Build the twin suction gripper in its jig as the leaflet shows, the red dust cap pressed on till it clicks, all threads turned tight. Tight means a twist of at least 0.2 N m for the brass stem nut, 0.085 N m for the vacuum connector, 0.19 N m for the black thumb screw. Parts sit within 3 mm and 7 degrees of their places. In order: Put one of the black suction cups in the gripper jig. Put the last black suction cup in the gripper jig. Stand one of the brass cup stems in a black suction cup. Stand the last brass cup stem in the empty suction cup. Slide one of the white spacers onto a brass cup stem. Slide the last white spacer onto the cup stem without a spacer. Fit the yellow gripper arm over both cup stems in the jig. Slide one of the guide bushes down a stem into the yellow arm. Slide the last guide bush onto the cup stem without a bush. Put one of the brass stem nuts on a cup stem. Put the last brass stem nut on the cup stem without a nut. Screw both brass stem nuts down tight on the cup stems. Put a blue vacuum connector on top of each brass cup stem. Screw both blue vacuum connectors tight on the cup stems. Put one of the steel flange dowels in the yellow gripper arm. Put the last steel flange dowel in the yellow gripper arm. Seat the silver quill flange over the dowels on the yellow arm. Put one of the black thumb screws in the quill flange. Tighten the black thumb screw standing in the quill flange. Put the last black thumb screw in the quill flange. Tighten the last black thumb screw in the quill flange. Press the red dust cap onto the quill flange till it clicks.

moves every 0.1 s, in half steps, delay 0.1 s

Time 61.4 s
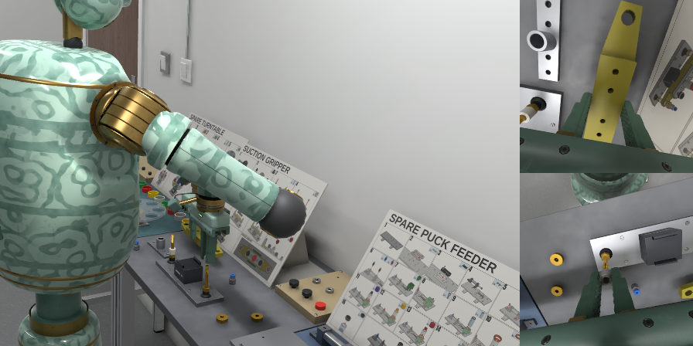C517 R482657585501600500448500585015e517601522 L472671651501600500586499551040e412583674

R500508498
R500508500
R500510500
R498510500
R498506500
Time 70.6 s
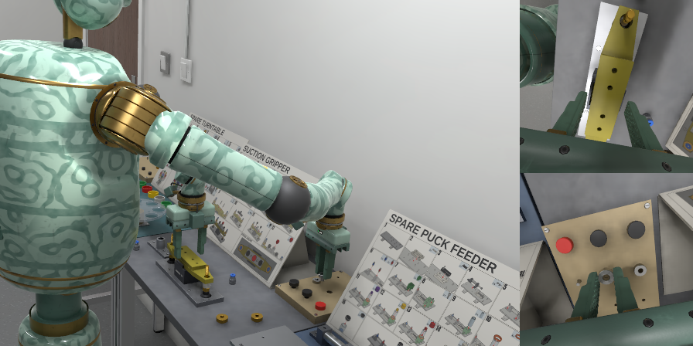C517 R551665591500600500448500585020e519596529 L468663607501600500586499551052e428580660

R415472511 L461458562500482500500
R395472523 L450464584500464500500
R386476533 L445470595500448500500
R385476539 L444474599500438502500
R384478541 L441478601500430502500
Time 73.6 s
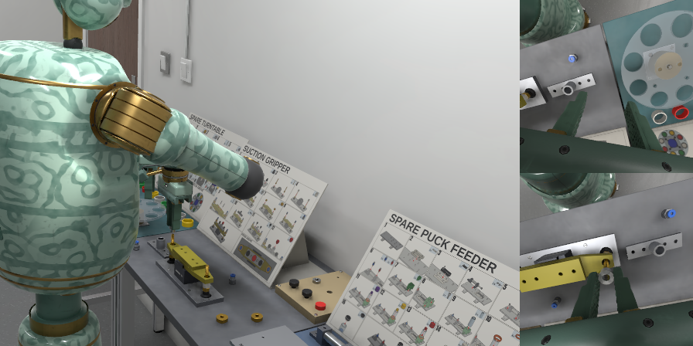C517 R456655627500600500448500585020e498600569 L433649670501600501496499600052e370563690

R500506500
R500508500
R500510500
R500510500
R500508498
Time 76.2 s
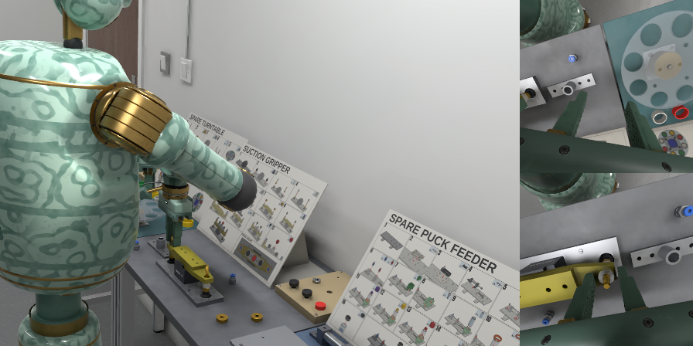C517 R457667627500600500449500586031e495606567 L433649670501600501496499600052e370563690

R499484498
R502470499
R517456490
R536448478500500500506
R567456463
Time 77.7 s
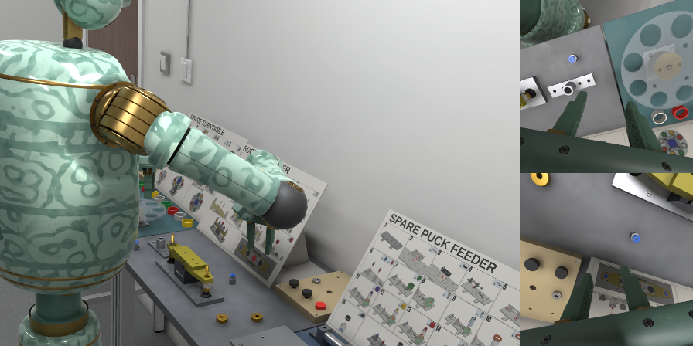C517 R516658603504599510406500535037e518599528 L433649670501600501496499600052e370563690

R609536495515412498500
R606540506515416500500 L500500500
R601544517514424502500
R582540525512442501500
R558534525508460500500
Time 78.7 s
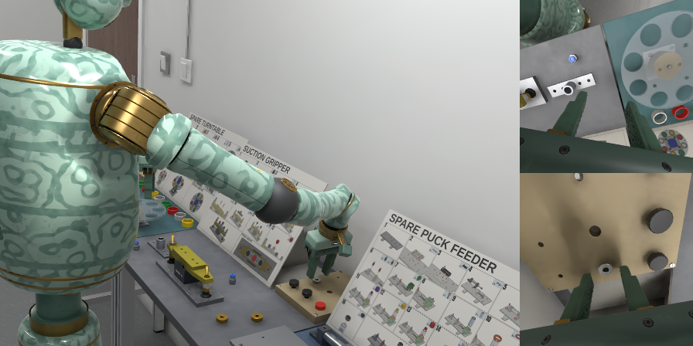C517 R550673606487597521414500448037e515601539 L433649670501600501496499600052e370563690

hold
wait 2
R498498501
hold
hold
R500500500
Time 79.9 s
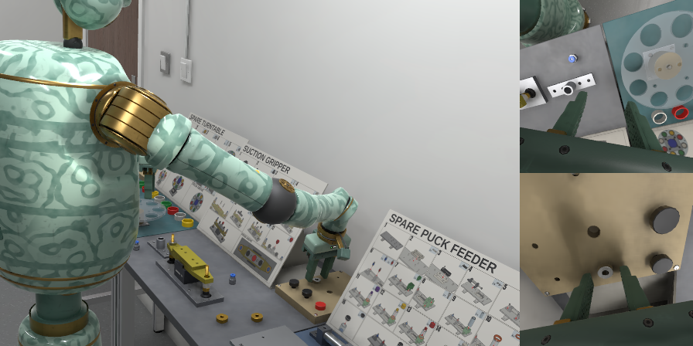C517 R550676607487597521414500448037e514602541 L433649670501600501496499600052e370563690

hold
hold
hold
R498496500500500500493
R498490500
R499484498500500500504
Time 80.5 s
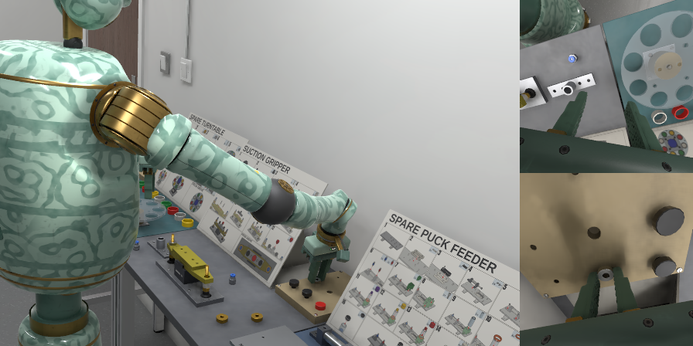C517 R550676607488597521414501448020e514602541 L433649670501600501496499600052e370563690

R500482500
R489480495
R467474483
R444468469500506502500
R421460461500520502500
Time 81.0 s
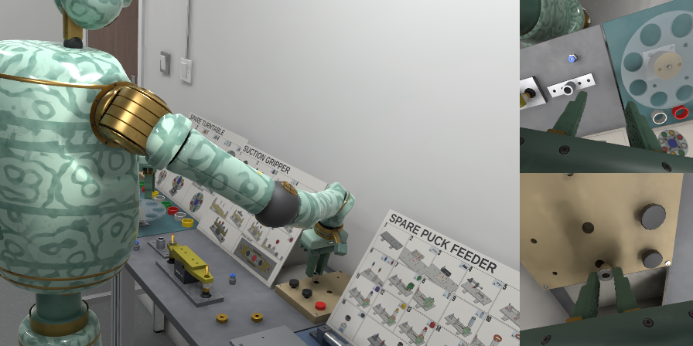C517 R547672605489597521414501448020e516602534 L433649670501600501496499600052e370563690

R405460459500534502500
R398464462500546502500
R396466463499552504500
R395468465499556504500
R393470467500558502500
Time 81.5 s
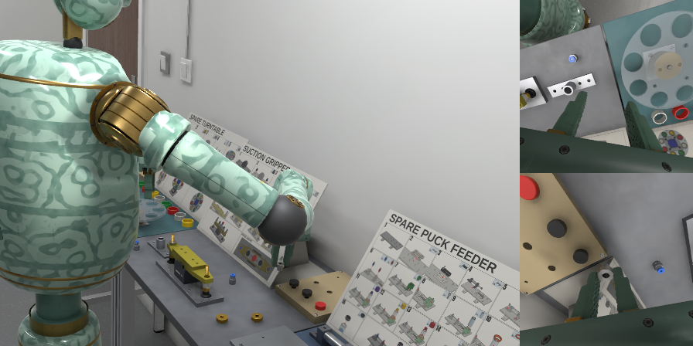C517 R520660595498597524401502485020e517600509 L433649670501600501496499600052e370563690

R391474468500558502500
R394478469500550502500
R394482471500540502500
R403488475500528502500
R422496482
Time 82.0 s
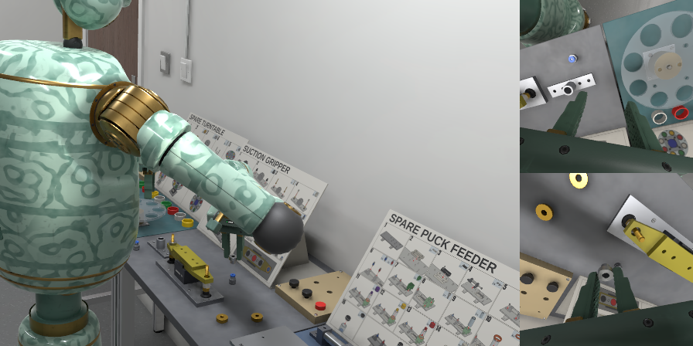C517 R494655587508597524404501527020e515603507 L433649670501600501496499600052e370563690

R445502488
R475502494
R492500498
hold
hold
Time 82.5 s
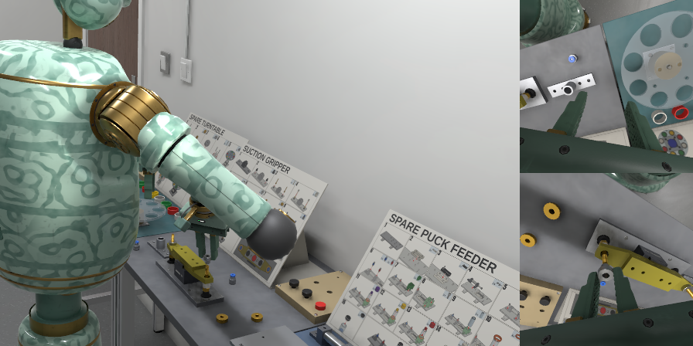C517 R482655585509597523405501532020e513607510 L433649670501600501496499600052e370563690

R502502500
R504506501
R504508499
R502508499
R498510500
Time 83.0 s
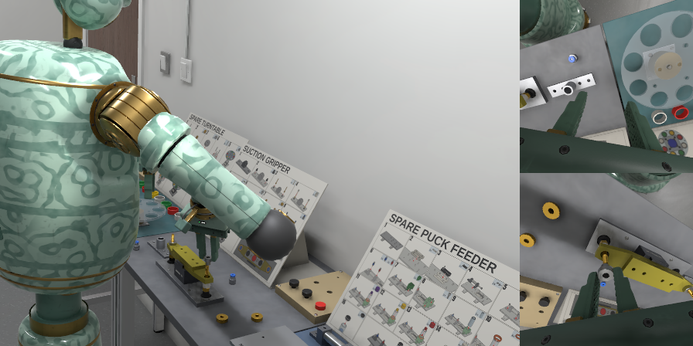C517 R483656585509597523405501532020e512607509 L433649670501600501496499600052e370563690

R498510500
hold
hold
hold
hold
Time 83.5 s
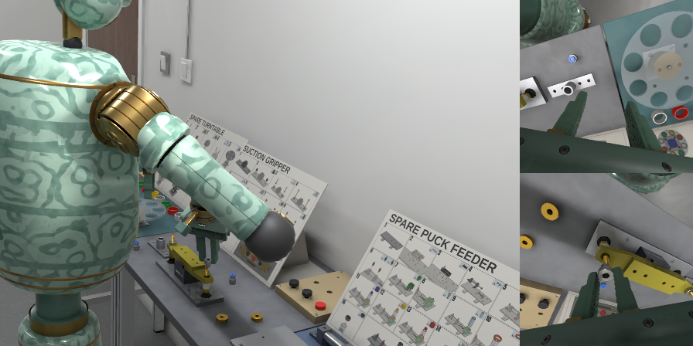C517 R483657585509597523405501532020e512607509 L433649670501600501496499600052e370563690

R500498500
R500492500
R500486500
R498484500
hold
R500496500
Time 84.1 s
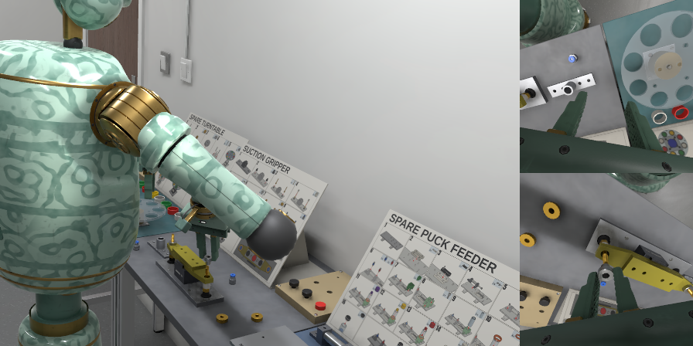C517 R483655585509597523405501532020e513606510 L433649670501600501496499600052e370563690

hold
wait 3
R500500498
hold
hold
hold
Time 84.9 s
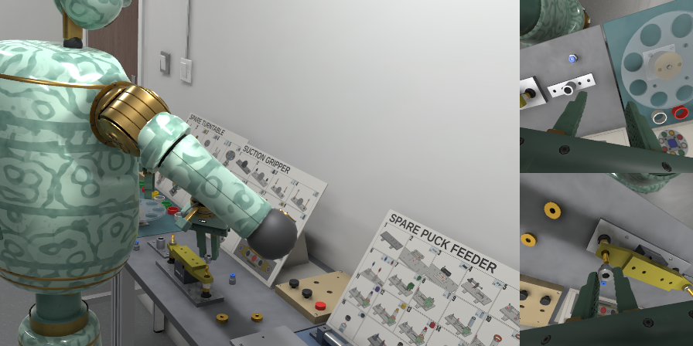C517 R483655585509597523405501532020e513606510 L433649670501600501496499600052e370563690

R500502500
R502506500
R500508500
R500508500
R500510500
R498510500
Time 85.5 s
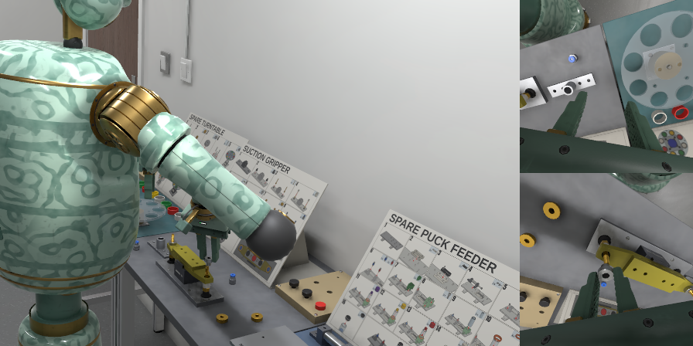C517 R483656585509597523405501532020e512607509 L433649670501600501496499600052e370563690

hold
R500506498
hold
hold
R500498500
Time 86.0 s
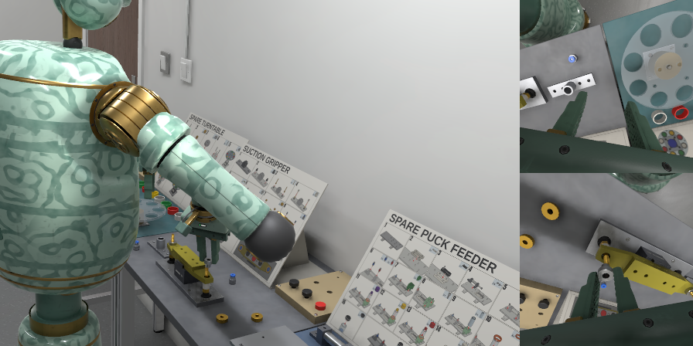C517 R483657585509597523405501532020e512607509 L433649670501600501496499600052e370563690

R500490500
R500486500
R500484500
hold
hold
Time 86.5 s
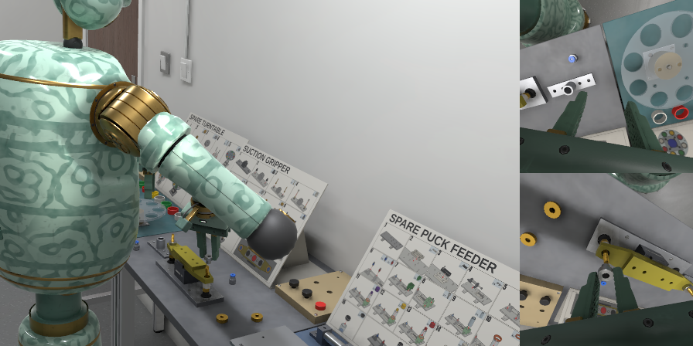C517 R483655585509597523405501532020e513606510 L433649670501600501496499600052e370563690

hold
R499500496
R498500493
R497502495
R499504498
R500508500
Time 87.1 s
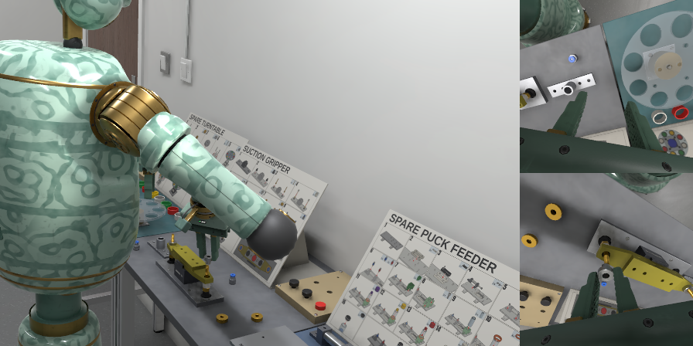C517 R483655584509597523405501532020e513606509 L433649670501600501496499600052e370563690

R500508500
R498510500
R498510500
R500508500499500498500
hold
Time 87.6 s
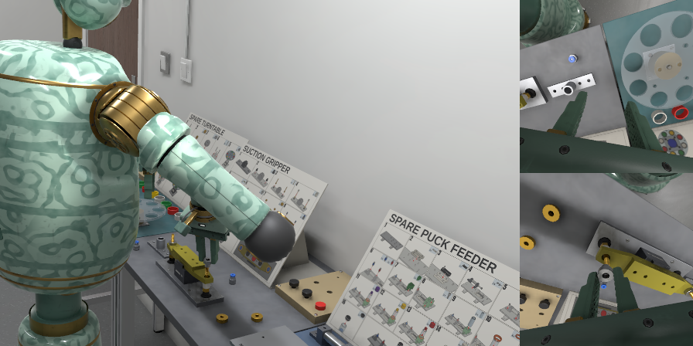C517 R483657584509597523405501532020e512607508 L433649670501600501496499600052e370563690

hold
hold
R500496498
R500490498
R500486500
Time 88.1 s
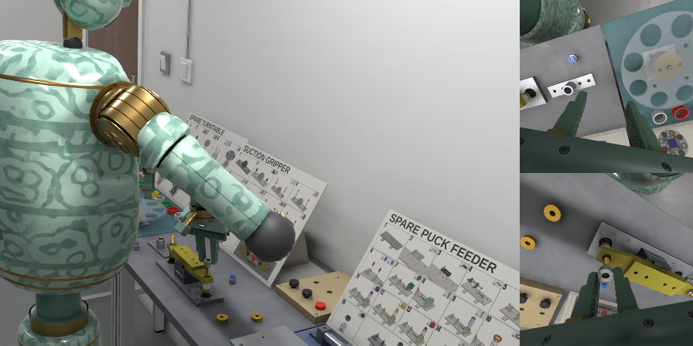C517 R483656584510597522405502532020e512607509 L433649670501600501496499600052e370563690

R500486500
R498490500
hold
hold
hold
R500502502
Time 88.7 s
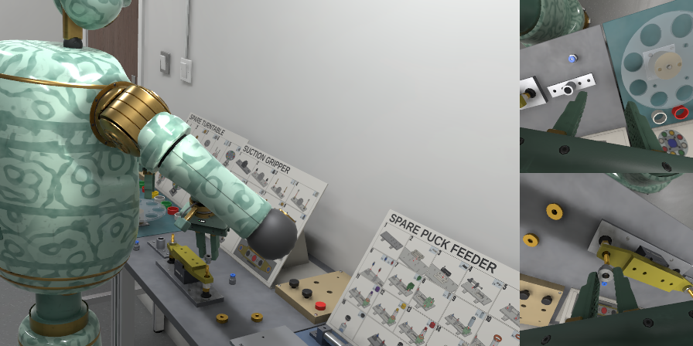C517 R483655584510597522405502532020e513606510 L433649670501600501496499600052e370563690

R499506504
R498508501
R498508500
R500510500
R500512500
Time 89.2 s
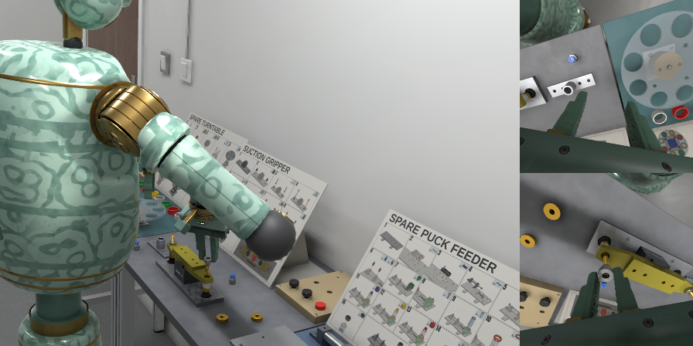C517 R483657585510597522405502532020e512607510 L433649670501600501496499600052e370563690

hold
hold
hold
R498518500
R498536500
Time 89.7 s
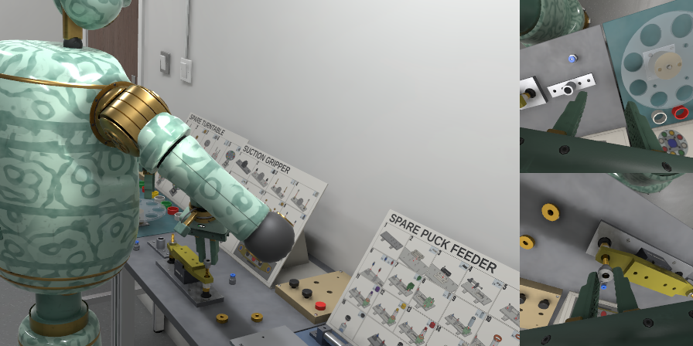C517 R483658585510597522405502532020e512608510 L433649670501600501496499600052e370563690

R498530500
R498516500
R498510500
R500508500
R500508500
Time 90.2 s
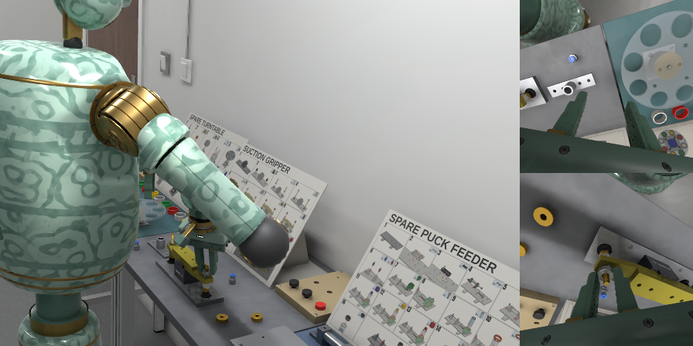C517 R483665585510597522405502532020e510610509 L433649670501600501496499600052e370563690

R498508500
R498506500
R500502500
hold
hold
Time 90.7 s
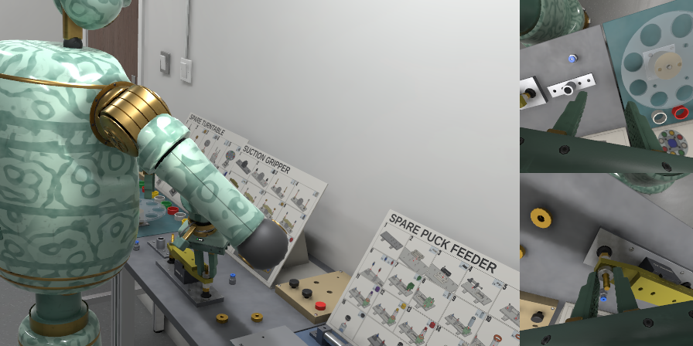C517 R482666585510597522405502532020e509611508 L433649670501600501496499600052e370563690

hold
R500498500500500500511
hold
hold
hold
R498494500
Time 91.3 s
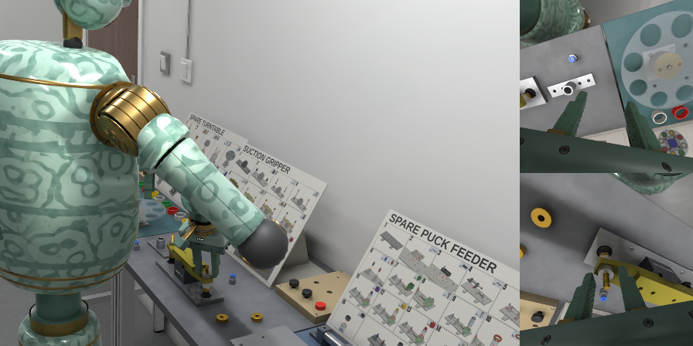C517 R483666585510597522405502532031e509611509 L433649670501600501496499600052e370563690

R498482500
R505470489500502502500
R513464472498504501500
R526478447491506504513
R537508419482514508500
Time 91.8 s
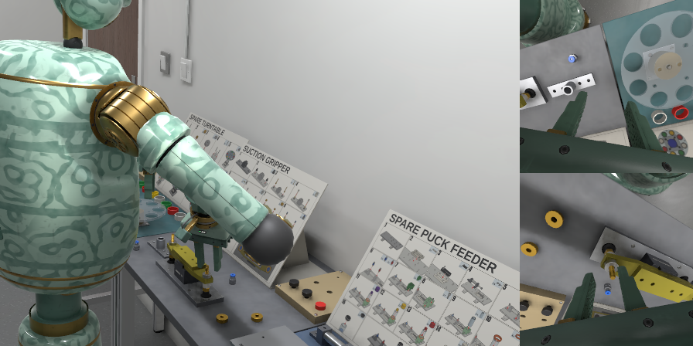C517 R484660581509597521406502534031e511608506 L433649670501600501496499600052e370563690

R540540409475520510500
R533566418474520512500
R523574442479514509500
R514568469488508505500
R505548487495504503500
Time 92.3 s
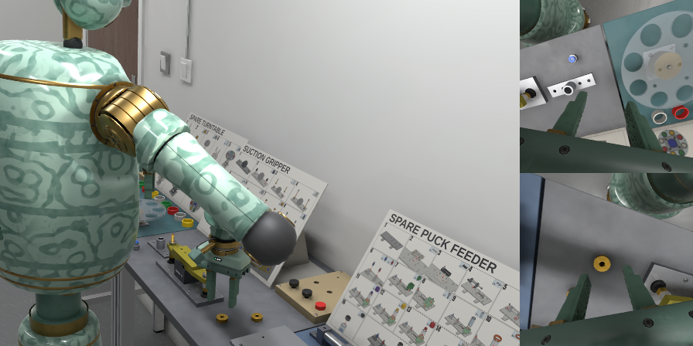C517 R493674561502600501412501547044e511602494 L433649670501600501496499600052e370563690

R501522494
hold
hold
hold
R500512500
R500522502
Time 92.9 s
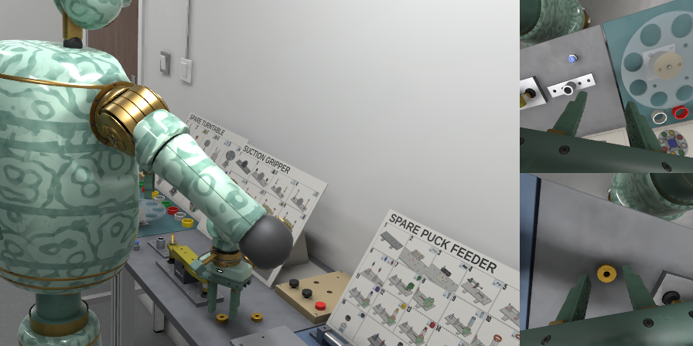C517 R493678560501600499412501548044e510604494 L433649670501600501496499600052e370563690

R500520502
R498510500500500500474
hold
hold
hold
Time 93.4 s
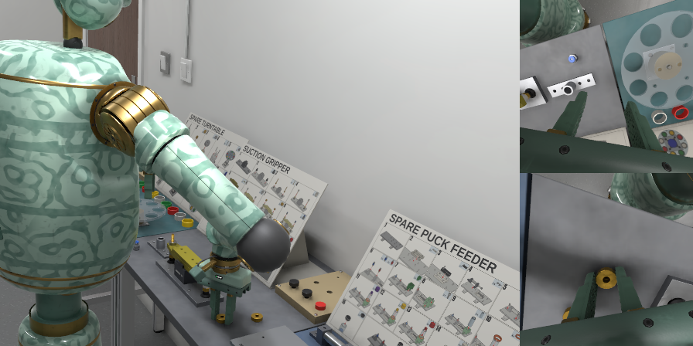C517 R493682560501600499412501548026e509605494 L433649670501600501496499600052e370563690

R500498500
R500494500
R500484500500500500490
R499460504
R493436511
R482416529
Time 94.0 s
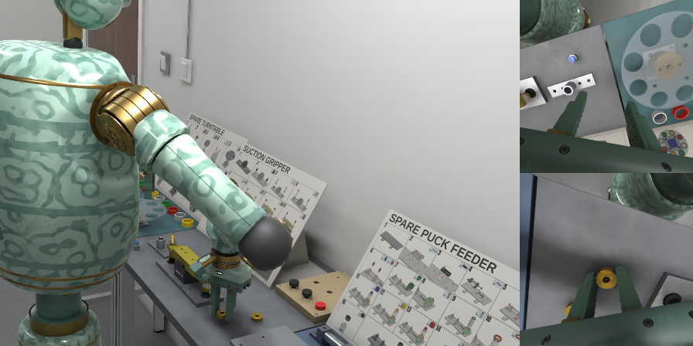C517 R493676561501600500412501548026e511602494 L433649670501600501496499600052e370563690

R471408550500500500500
R459414570500502500500
R452430585500504500500
R447448596500512500500
R443460601500520500500
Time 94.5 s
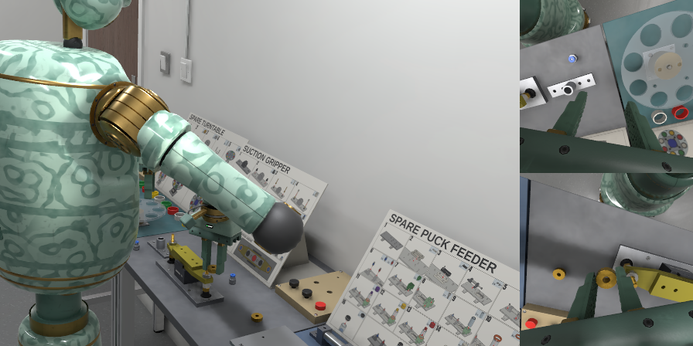C517 R485656576501600500413501550026e516602511 L433649670501600501496499600052e370563690

R440472605500528502500
R438482604500532502500
R438492606502534500500
R440500606502536500500e450504609
R441510603502534500500e438512596
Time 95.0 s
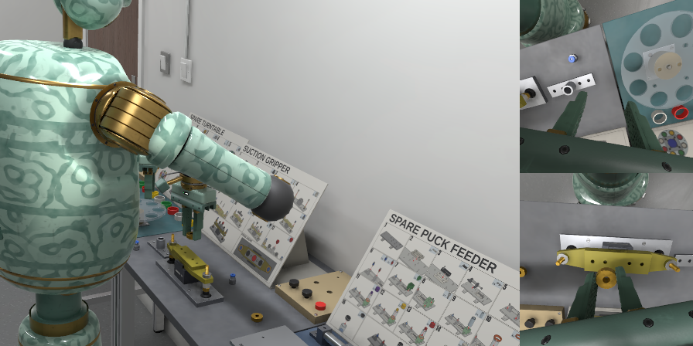C517 R469650604501600499429501570026e512601547 L433649670501600501496499600052e370563690

R444520597504530501500e434514582
R456530575504522501500e438518556
R471534550502514500500
R485522525
hold
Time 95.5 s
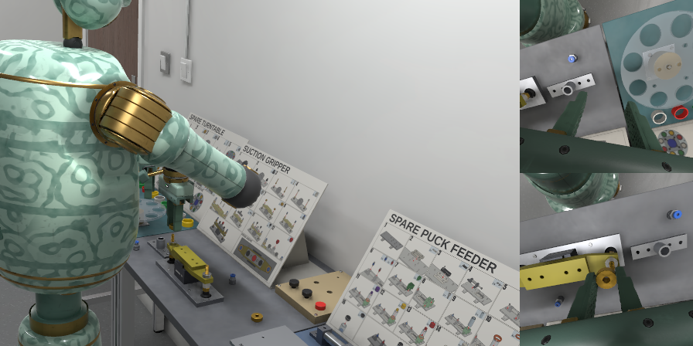C517 R457656626500600499448501585026e496604567 L433649670501600501496499600052e370563690

R500502498502500500500
hold
hold
R500504500
R500508498
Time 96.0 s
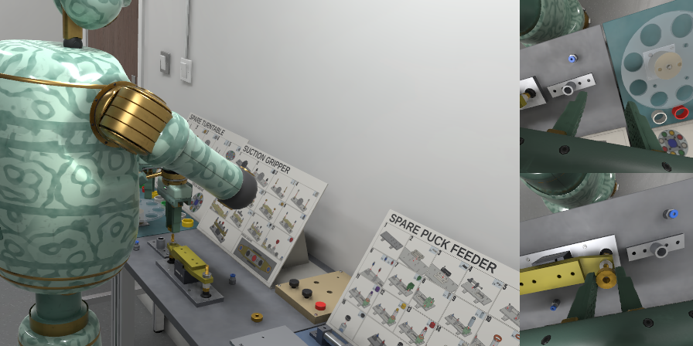C517 R456657627500600500448500586026e495605567 L433649670501600501496499600052e370563690

R500510498
R500510498
R500510500
R500510500
hold
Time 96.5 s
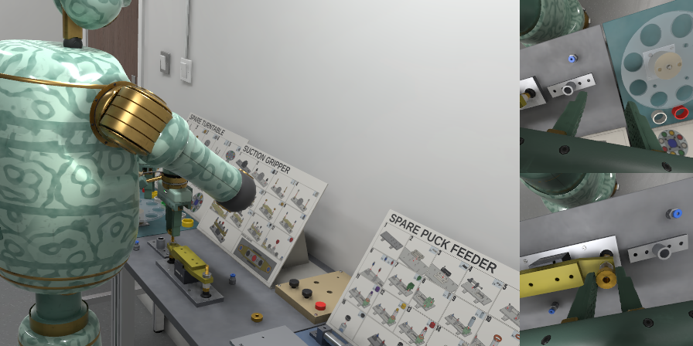C517 R456660627500600500448500586026e494607567 L433649670501600501496499600052e370563690

hold
hold
R500506500
R500512500
R498512500
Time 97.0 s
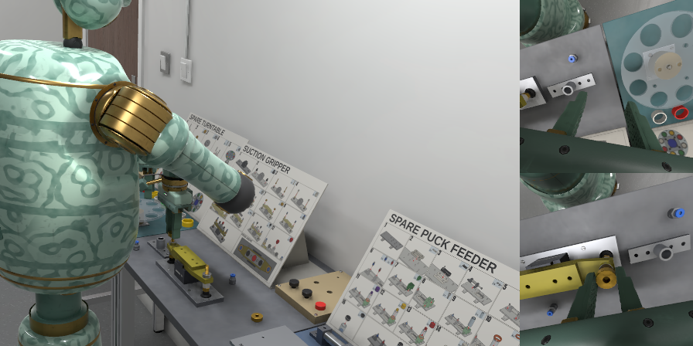C517 R456662627500600500448500586026e494607566 L433649670501600501496499600052e370563690

R498506500
R500502498
R500500498500502500510
R500500500500502500509
hold
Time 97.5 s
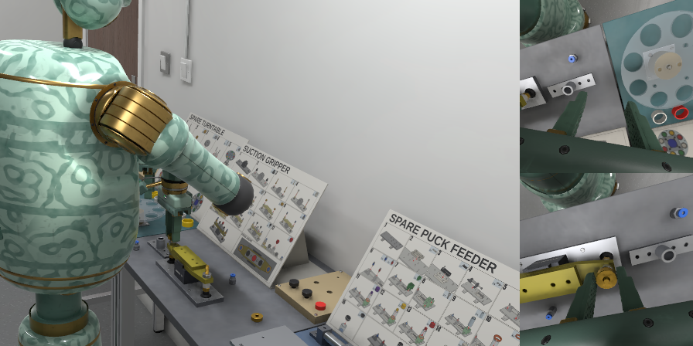C517 R456663627500600500449500586036e493608566 L433649670501600501496499600052e370563690

hold
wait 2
R500496498
R500488498
R503480495
R520476478
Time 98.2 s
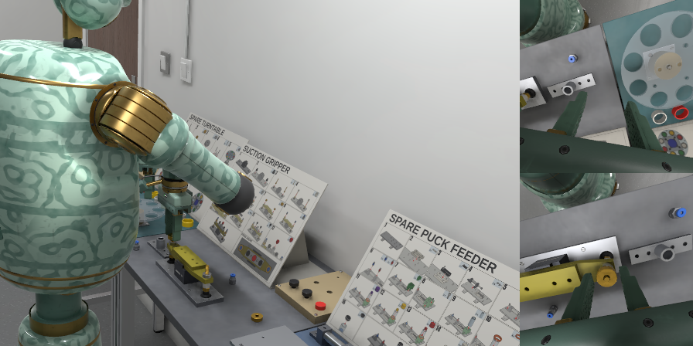C517 R456662627500600500449500586035e493608566 L433649670501600501496499600052e370563690

R540478455500500500509 L501498496
R561484431e559496432 L513496474500498500500
R575490416e562498412 L527496449500490500485
R581496409500498500500e561494400 L542502426500470500500
R583500408498492500500e552492394 L549512411500446500500
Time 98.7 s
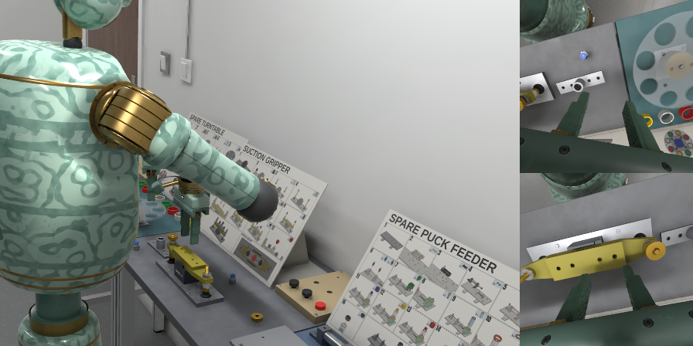C517 R473657609501600501448499586044e509605547 L438649660501600501485500599037e379563689

R583504408498472500500 L551518404500430500500
R581508407498448500500 L552522402500422500500
R581512409498432500500 L549524405498426500500
R581516409498424500500 L547526411499438498500
R578526411498420500500 L539526427499462498500
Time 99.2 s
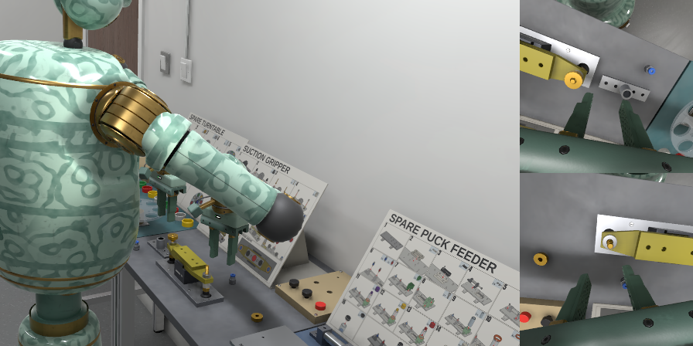C517 R493659586501600500418500557044e516603522 L450655637500600500432500573037e402565683

R576534414498418500500 L528524447
R572548421500422498500 L513516472
R563562431500430498500
R541566453498448500500
R520558476500466500500
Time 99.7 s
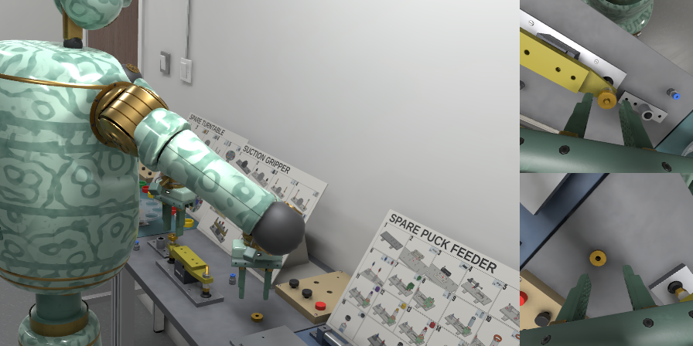C517 R511672565501600500400501492044e515598497 L456659627501600500424501566037e413570676

R508536492500482498500 L500500500500498500500
hold
hold
R498498500500500500500
hold
R498502500
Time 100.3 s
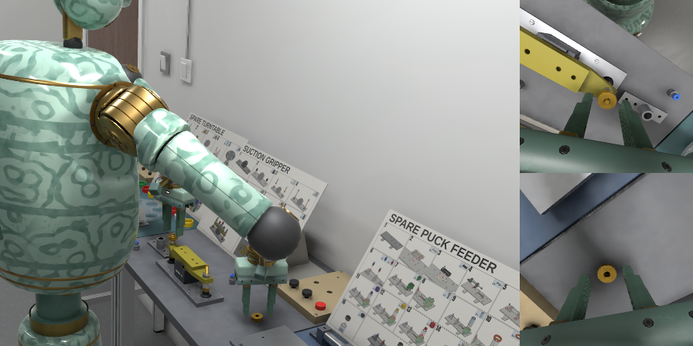C517 R513678563501600499402501480044e513600496 L456659627501600500424501565037e413570676

R498512501
R497522503
R498518501
R500510500500500500474
hold
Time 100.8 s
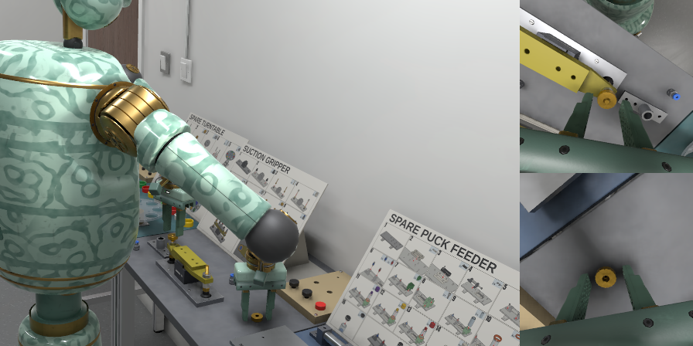C517 R513682564501600499402501481029e512602497 L456659627501600500424501565037e413570676

hold
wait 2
R500494500
R498486500500494500490
R491468504500460500500
R483454510500424500500
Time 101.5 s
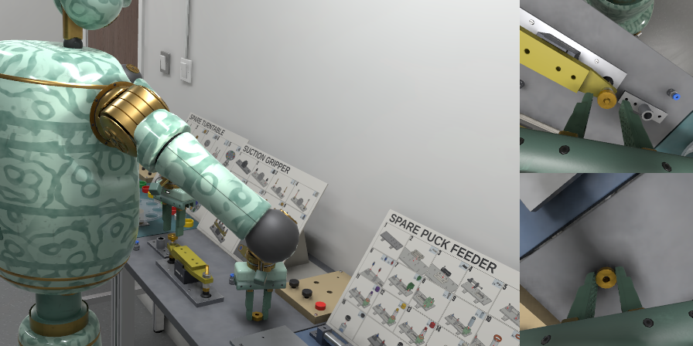C517 R513681564501600500402501479026e513601497 L456659627501600500424501565037e413570676

R475454516500404500500
R470458519500396500500
R470464519500394500500
R471468517500394500500
R471470517500394500500
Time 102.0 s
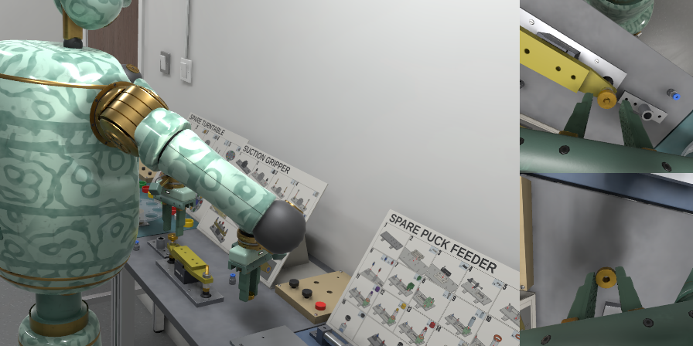C517 R506669569501600500462500408026e516598500 L456659627501600500424501565037e413570676

R471472517500394500500
R470474519500394500500
R470474519500396500500
R470476519500396500500e502506525
R468478521500394500500
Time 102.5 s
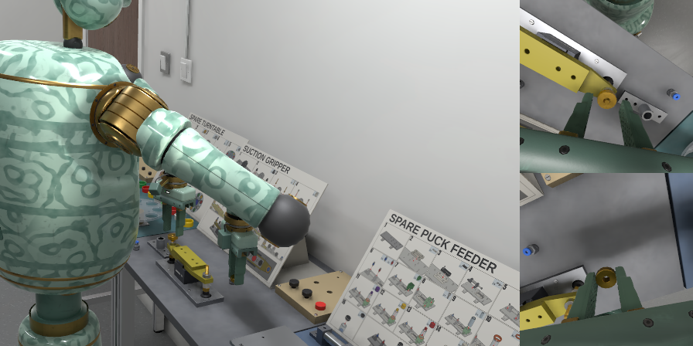C517 R499662573501600500548500412026e518597505 L456659627501600500424501565037e413570676

R468478521500394500500
R465478522500394500500
R463480524500396500500
R461484525500396500500
R459496525500400500500
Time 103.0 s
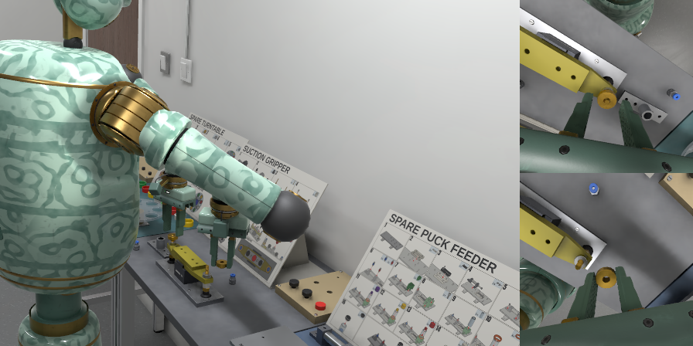C517 R490657579501600500600499492026e518598514 L456659627501600500424501565037e413570676

R463508524500414500500
R478510513500448500500
R493504504
hold
hold
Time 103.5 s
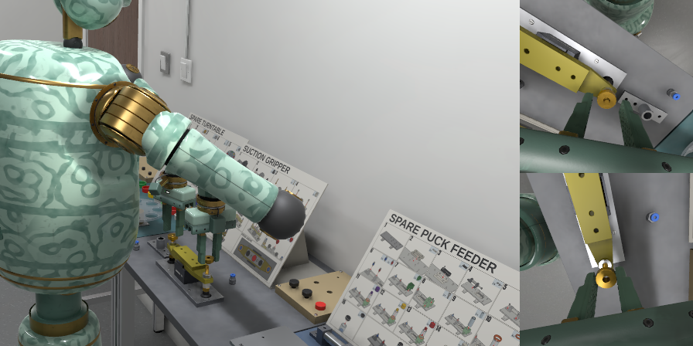C517 R483657584501600500586499551026e517601522 L456659627501600500424501565037e413570676

R500502500500500500500
R500506498
R500508498
R500508498e493510494
R500508500
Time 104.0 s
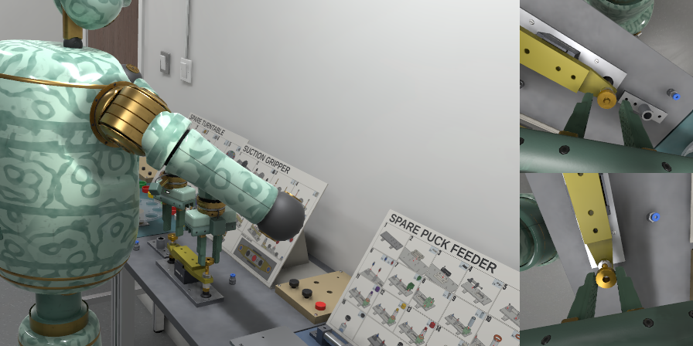C517 R483659584501600500586499551026e517602521 L456659627501600500424501565037e413570676

R500510500
hold
hold
L500498500
hold
